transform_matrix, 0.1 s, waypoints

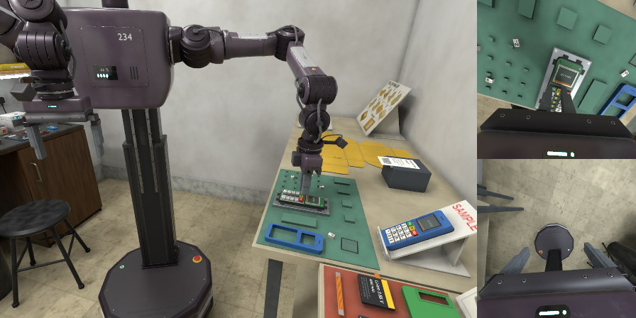R 370 -61 1058, 0 0 -100, 0 -100 0, 110. L 335 524 901, 1 0 -100, 98 -18 1, 16. Base. Camera 947 222 1276, -90 15 -40, 16 99 2
right matrix: 1.000 0.000 -0.001 0.370 0.000 -1.000 -0.002 -0.061 -0.001 0.002 -1.000 1.058; gripper: 0.110
left matrix: 0.183 0.983 0.005 0.335 0.983 -0.183 0.000 0.524 0.001 0.005 -1.000 0.901; gripper: 0.016
base: 0.000 0.000 0.000

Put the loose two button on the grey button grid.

right matrix: 1.000 0.000 0.000 0.370 0.000 -1.000 -0.001 -0.061 0.000 0.001 -1.000 1.058
left matrix: -0.582 0.813 0.001 0.302 0.813 0.582 -0.002 0.573 -0.002 -0.001 -1.000 0.899; gripper: 0.020
